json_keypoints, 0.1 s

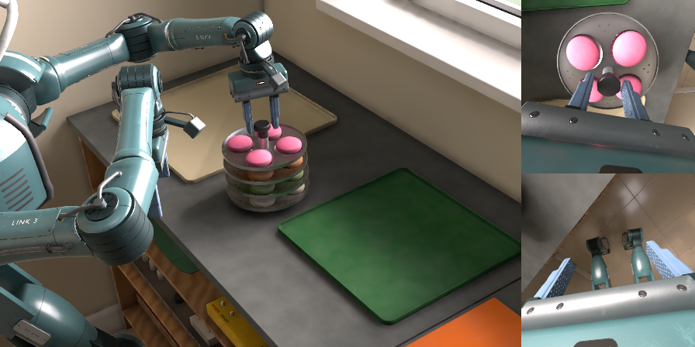R 353 0 994, 0 0 -100, 0 -100 0, 110. L 524 298 936, 0 -2 -100, -96 -28 1, 42. Base. Camera 619 -1212 1824, -6 83 -55, 100 1 -9
{"right": {"points": [352.6, -0.5, 1114.1, 352.6, 64.6, 994.2, 352.6, -65.4, 994.1]}, "left": {"points": [523.8, 300.1, 1056.1, 493.7, 288.9, 936.4, 553.5, 306.3, 935.9]}, "base": [0.0, 0.0, 0.000]}

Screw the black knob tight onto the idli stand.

{"right": {"points": [352.6, -0.6, 1114.1, 352.6, 64.5, 994.2, 352.5, -65.5, 994.1]}, "left": {"points": [523.5, 300.4, 1056.1, 500.6, 276.7, 936.6, 546.6, 318.5, 935.7]}, "base": [0.1, 0.1, 0.000]}
